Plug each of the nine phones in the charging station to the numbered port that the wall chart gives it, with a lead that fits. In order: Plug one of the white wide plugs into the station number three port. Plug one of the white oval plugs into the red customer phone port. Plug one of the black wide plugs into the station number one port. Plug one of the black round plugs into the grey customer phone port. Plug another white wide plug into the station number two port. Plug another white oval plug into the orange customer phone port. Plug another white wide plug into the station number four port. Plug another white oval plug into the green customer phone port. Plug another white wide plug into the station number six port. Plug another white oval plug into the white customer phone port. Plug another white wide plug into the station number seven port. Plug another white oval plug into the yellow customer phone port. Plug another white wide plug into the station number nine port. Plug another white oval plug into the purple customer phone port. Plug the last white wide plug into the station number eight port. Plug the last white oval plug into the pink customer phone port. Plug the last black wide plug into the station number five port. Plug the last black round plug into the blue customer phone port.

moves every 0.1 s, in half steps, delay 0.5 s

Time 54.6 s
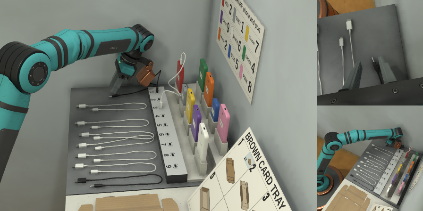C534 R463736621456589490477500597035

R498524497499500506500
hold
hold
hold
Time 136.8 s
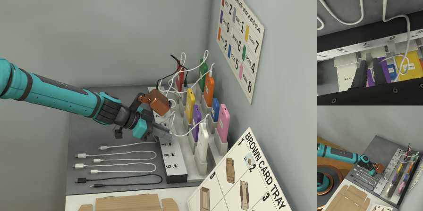C534 R517728541586550512486500599015

R499510498
R499510498
R499510498
R499510498
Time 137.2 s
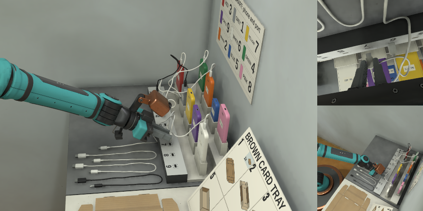C534 R517729541586550512486500599015

R499512498
R499514498
R499516498
R499516498
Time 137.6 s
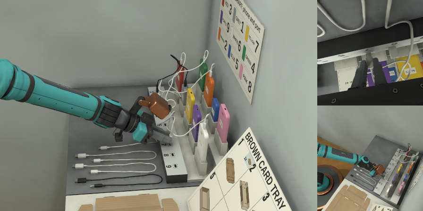C534 R517731541586550512486500599015

R499518498
R500516497
hold
R499498498498500501500
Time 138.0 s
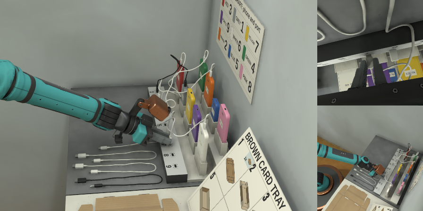C534 R517733541586549513485500599015

hold
hold
hold
hold
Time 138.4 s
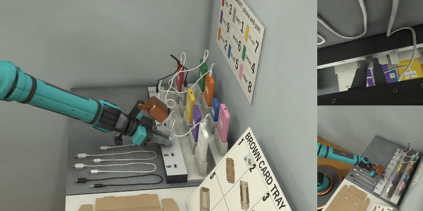C534 R517734541587548513486500599015

hold
R500498497500500500514
R500498497501502502513
hold
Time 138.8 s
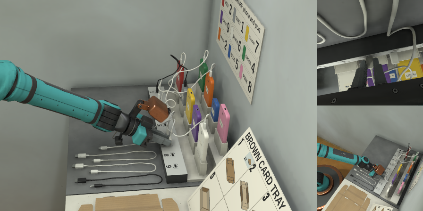C534 R517734541586549513486500599015

hold
R494496499
R475488496498500501500
R448482492498500504500
R434482493496498515505
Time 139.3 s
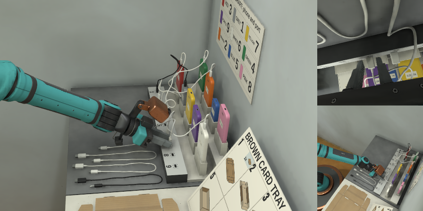C534 R517734540586549512486499599028

R434492497493498529500
R445504502491496540497
R450508506491496543500
R453508506492496545500
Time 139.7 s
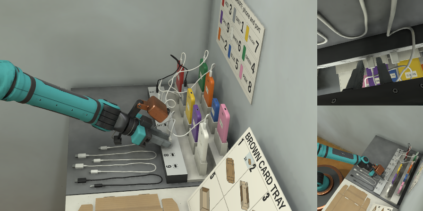C534 R514733540586550512486500599028

R452508504491496546500
R452508504491496546500
R451508503491496546500
R451506503491498546500
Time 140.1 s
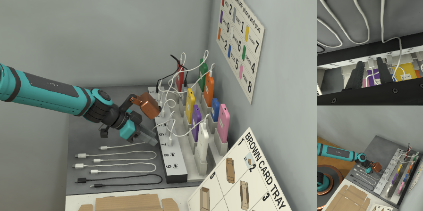C534 R503733540574567510485502599030

R451504503491498546500
R451504503489498544500
R451504503489496544500
R450504501489496544500
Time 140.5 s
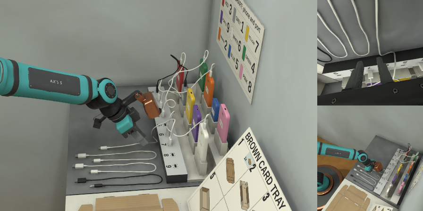C534 R495734541553585508482503598030

R450502501491496546500
R450502501491498546500
R450500501491498546500
R451500500489498544500
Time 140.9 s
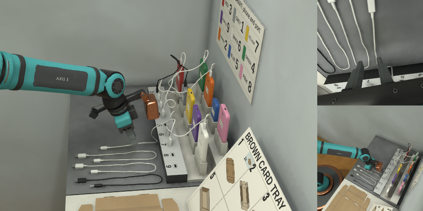C534 R486736542528596503479503598030

R451500500489498544500
R451500500489498544500
R451498500489498544500
R457498498490496539500
